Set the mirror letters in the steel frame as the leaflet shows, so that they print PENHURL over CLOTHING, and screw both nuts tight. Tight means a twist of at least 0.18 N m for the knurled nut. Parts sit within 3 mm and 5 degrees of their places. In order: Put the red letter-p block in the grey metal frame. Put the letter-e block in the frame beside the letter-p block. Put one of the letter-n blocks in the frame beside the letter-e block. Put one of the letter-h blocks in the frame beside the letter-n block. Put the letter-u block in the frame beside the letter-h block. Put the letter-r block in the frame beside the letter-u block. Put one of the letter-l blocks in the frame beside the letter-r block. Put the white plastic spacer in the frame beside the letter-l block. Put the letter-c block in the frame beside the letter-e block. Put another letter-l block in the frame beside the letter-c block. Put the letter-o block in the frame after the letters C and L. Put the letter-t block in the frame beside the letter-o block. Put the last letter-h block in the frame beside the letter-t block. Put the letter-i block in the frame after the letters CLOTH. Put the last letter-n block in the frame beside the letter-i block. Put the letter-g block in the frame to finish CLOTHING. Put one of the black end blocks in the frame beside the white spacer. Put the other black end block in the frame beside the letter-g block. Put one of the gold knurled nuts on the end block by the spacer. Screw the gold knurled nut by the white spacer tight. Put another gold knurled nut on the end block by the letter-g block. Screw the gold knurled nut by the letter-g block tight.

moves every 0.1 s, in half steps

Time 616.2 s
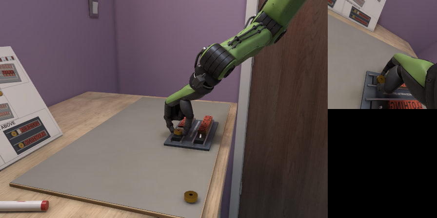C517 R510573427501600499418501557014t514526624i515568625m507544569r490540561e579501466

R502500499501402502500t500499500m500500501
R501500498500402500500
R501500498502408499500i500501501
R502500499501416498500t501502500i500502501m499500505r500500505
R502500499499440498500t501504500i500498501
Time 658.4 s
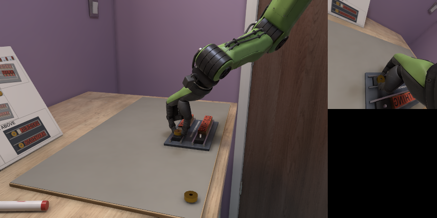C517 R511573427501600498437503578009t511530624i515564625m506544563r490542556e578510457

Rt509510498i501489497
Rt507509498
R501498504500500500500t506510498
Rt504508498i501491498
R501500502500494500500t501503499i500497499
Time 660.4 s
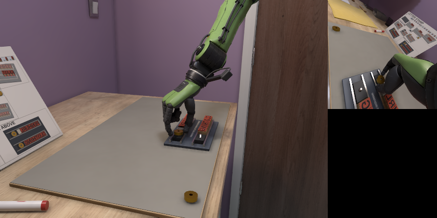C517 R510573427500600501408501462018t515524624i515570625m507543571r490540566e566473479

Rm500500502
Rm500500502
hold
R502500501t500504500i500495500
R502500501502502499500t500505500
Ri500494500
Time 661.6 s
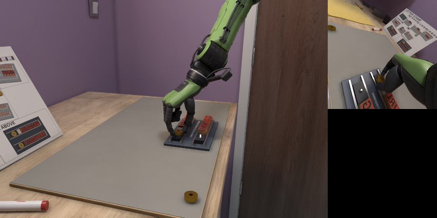C517 R510573427501600501404501471009t515529624i516564625m507543570r490540562e566474479

R501500498501562502500t500510497i501489497m500500497
R501500498499578502500t502512497i501488497m500500497r500500497
R500500500498590501500t504514496i501486496m500500497r500501497
R498500501498596499500t507515496i502484495m500500497
R499500502498598499500t509516495i502482494m500500497r500501498
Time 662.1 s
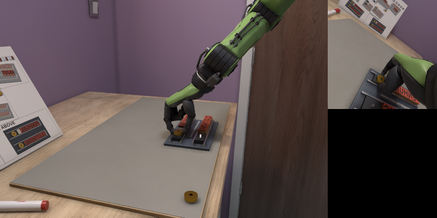C517 R511573428501600499410501543007t509532623i516563625m507544566r490541558e578494471

R499498496498596499500t510516495r500501498
R497498495499584498500t511514496i501485495m500501498
R496498493501566498500t513512497i501486495r500501499
R497496495501538498500t510510498
Rt511508499i501487496
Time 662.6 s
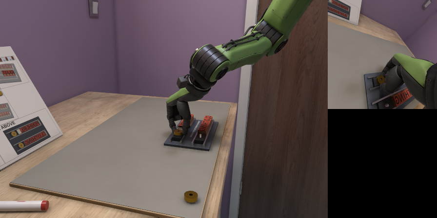C517 R510573427502600498446502584008t506531623i516565625m507545563r490543556e578510456

Rt509508499i501488497
hold
R499498498500496500500t506506499i501492498
R499498498500470500500t502502500i500497499
R499498498499442502500t500499500i500501500
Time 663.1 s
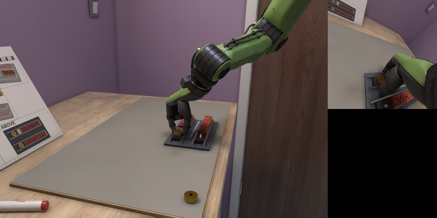C517 R510573427502600499435502576009t507530623i516565626m507545563r490543556e578509458

R500500500499426502500t500498500i500503500
R500500500501422502500t499498499i500504500
R502502499502420501500t500497500i500504500
R501502498502422501500
R502500499500430500500t504497501m500499504r500499504
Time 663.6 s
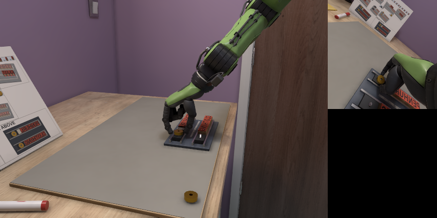C517 R510573427500600501403500524015t506526623i516569626m507545563r490543556e577491473

R502500499500440500500t506498501m500499507r500498506
R502500499500456500500t506498501i499500500m500498507r500497507
R500500500500472500500t505499501m499500506r500499505
Rm499500504r500500504
R500498500500496500500t502500500
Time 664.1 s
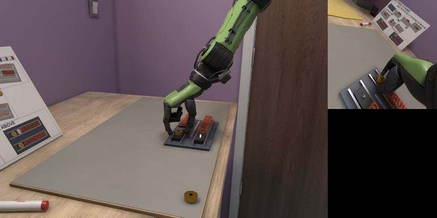C517 R510573427501600501401501489017t514524625i515570626m506543573r490540565e571481477

R502498499m500501502
Rr500500501
R500500500
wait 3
Rt500505500i500494500
hold
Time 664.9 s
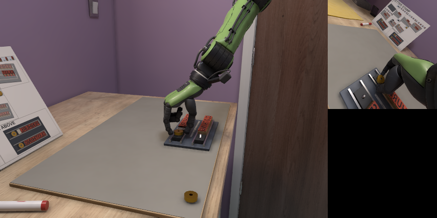C517 R511573427501600501401501489016t515525624i515569626m506544574r490540566e571480477

Ri500494500
Rt501500500i500497499
Rt501505499i501492498m500500499r500500499
R502500499t501511497i502487496m500500497r500500497
Rt502517495i503482494
Ri503482494m500500497r500500497
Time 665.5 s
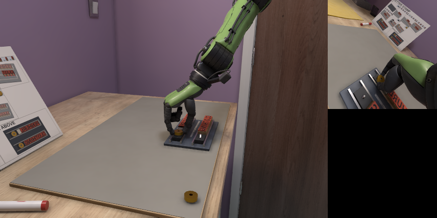C517 R510573427501600501401501489009t515530624i515564625m506544571r490540563e571480477

R502500499500508500500i503482494m500500497r500500497
R502500499500524500500m500500497
R501498498498534501500m500500497r500500497
R501500498498538501500t502514496i502483495m500500497r500500497
R500500500500540500500t504514496i502484495m500500497
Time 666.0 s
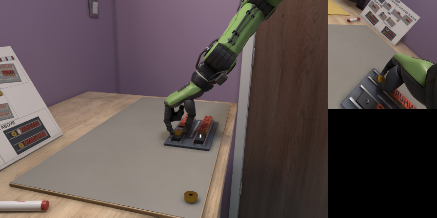C517 R510573427500600500401500513009t511530624i516564626m506544567r490540559e575486475

R500500500500540500500t506513496i502485495m500500497r500501498
R500500500500540500500t507512497i501486496m500500497r500501498
R500500500500540500500t508511497i500487496
R502500499499540498500t509511497m500501498r500501499
R499498496498540501500t509510498i501489497
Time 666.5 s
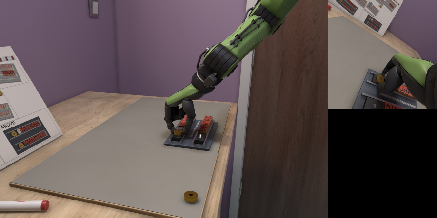C517 R511573428501600499412501547008t511531623i515563625m506545563r490542556e579497469

R499498496498540501500r499501499
R498498494500540500500r499501499
R498498494499530498500
R497498495500516500500t510509498i501490497
Rt507508498i501491497
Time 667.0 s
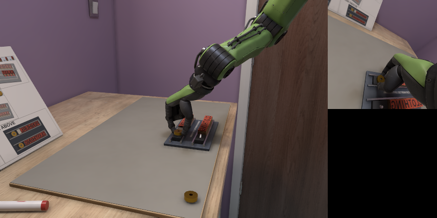C517 R511573427501600498426502567010t514530624i515564626m507545562r489543555e580504463

Rt506507498
Ri501492498
R499500498500488500500t502504499i500496499
R500498500501466502500t500501500i500500501
R500498500501448502500t500499500i500501500
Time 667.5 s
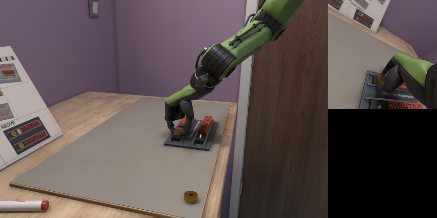C517 R510573427501600499416501554012t515528624i515565626m507545562r489543555e580502465

R500500500502442501500t499498500i500503500
R502502499502440499500t499497500i500504500
R502500499500440500500t499496500i500504500
R502500499500444500500
R500500500502448499500t500499500m500499505r500498504
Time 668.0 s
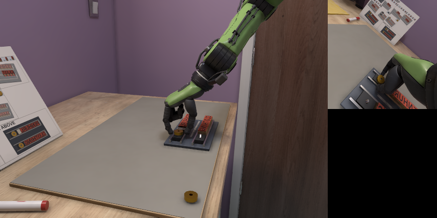C517 R511573427500600501400500506018t514524624i515569626m506545563r489543556e575487475

R500500500502460499500t501500500m500498507r500499505
R500498500500474500500m500498508r500500507
R502500499500488500500r501499506
Rm500499503r501499505
Rm500500502
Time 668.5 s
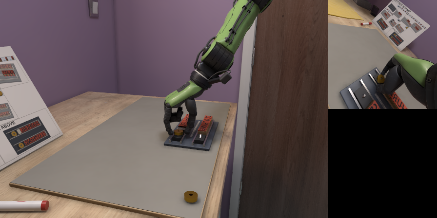C517 R511573427501600502401501489017t515524624i515570626m507542571r490541565e572481477

R500498500m500500502
hold
Rm500501502
Rr500499501
hold
Rt500504500i500494499
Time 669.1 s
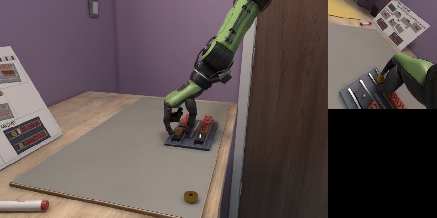C517 R511573427501600501401501489017t515524624i515570626m507543574r490540566e571480477

hold
Rt500504500i500494500
Rt500504500i500501500
Rt500502499i500497499
Rt501510497i502488496m500500498r500501498
Rt502518494i503480493m500500497r500500497
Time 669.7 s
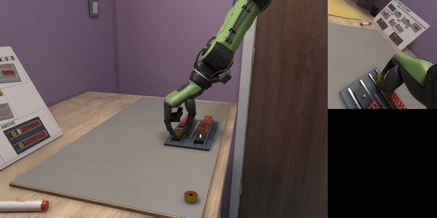C517 R511573427501600502401501489009t515530623i515565625m507543573r490540565e571480477

Rt503526490i505472489m500500497r500500497
R501500498498508501500t503527489i505472488m500500497r500500497
R501500498498522501500t503528489i505472488m500500497r500500497
R502498499498534501500t504527490i505473489m500500497r500500497
R500500500498540501500t505525491i504474490m500500497r500500497
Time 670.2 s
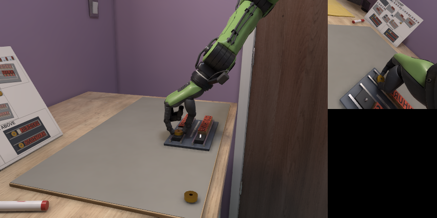C517 R511573427500600500400500506007t513531623i516564625m507543568r490540561e574484476

R499500498500540500500t506523491i503476490m500500497r500501497
R500500500500540500500t507521493i503478492m500500497
R500500500500540500500t509519494i502481493m500500497r500501498
R500500500500540500500t510517495i501482494r500501498
R500500500499540498500t511516495i501483494m500501498
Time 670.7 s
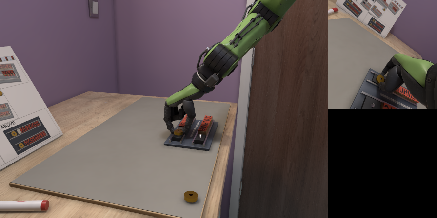C517 R511573428501600500409501540007t511531623i516563625m507544564r490542557e579495471

R499498496498538501500i501485495r500501499
R498498494500538500500t510514496i501486496
R497498495499540498500t511515496m500501499
R497498495500532500500
R497498495498516501500
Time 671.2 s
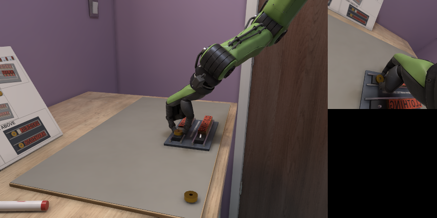C517 R511573428501600499425502566007t509532623i515563625m507545562r490543556e580504464

Rt514512497i502487496
Rt513511497i501488496
R496498493500500500500t512509498i501490497
Rt512509498
Rt512508498i501491497
Rt506504499i500495499
Rt500501500i500499500
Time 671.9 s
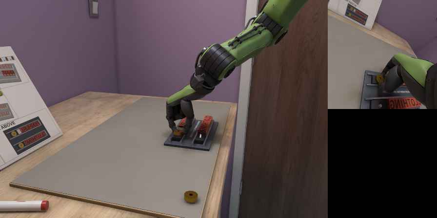C517 R511573428501600499425502567008t510532623i515564625m507545562r490543556e580504463

Rt500499500i500501500
Rt501497500i500502500
Rt502496500i500503500
Rt503495501i500504500m500499503r500499502
Rt504495501m500499506r500499505
